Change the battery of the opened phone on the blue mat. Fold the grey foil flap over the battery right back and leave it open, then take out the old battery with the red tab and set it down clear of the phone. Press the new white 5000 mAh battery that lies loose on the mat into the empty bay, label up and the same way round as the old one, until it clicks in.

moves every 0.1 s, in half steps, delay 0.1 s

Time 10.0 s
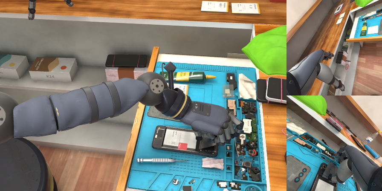C544 R532661377530595493593469479022t516521606i516573608m506544574r490540566l478539560e422607353 L423617467500600500417500444096t515512623i521394624m504394625r487393622l472396602e352619490

R464470506504500518500
R446472510504500524500e496478459
R438484516506500528500
R433496515507500527500
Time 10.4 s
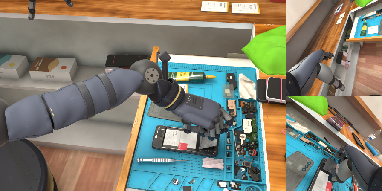C544 R523656379517598496596482478022t516521607i516573608m506544574r490540566l478539560e421605347 L423617467500600500417500444096t515512623i521394624m504394625r487393622l472396602e352619490

R433506515506500523500
R440512515504500518500
R454514514503500514500
R469514509
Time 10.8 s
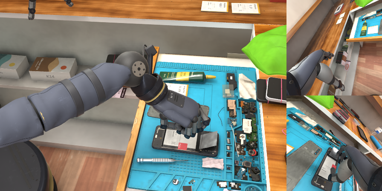C544 R509658383502600500597498477022t516521607i516573608m506544574r490540566l478539560e418604342 L423617467500600500417500444096t515512623i521394624m504394625r487393622l472396602e352619490

R481510507
R489506504
hold
hold
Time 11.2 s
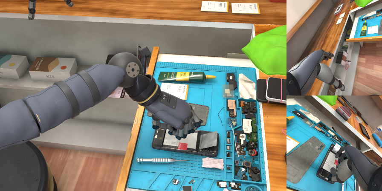C544 R505660384500600500597500477022t516521607i516573608m506544574r490540566l478539560e416604341 L423617467500600500417500444096t515512623i521394624m504394625r487393622l472396602e352619490

hold
Rt501499501i500501502
Rt501495508i498507510
Rt501484516i498519516
Rt501474515i499526513
Rt499473507i501520505
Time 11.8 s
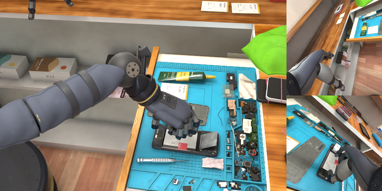C544 R505660384500600500597500477041t518510620i514588623m506544574r490540566l478539560e416604341 L423617467500600500417500444096t515512623i521394624m504394625r487393622l472396602e352619490

Rt499484501
Rt498494500i501505499
Rt498497499
hold
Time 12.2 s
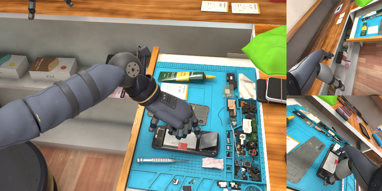C544 R505660384500600500597500477070t516489623i515605624m506544574r490540566l478539560e416604341 L423617467500600500417500444096t515512623i521394624m504394625r487393622l472396602e352619490

Rt500499500
R502500499
R504500499
hold
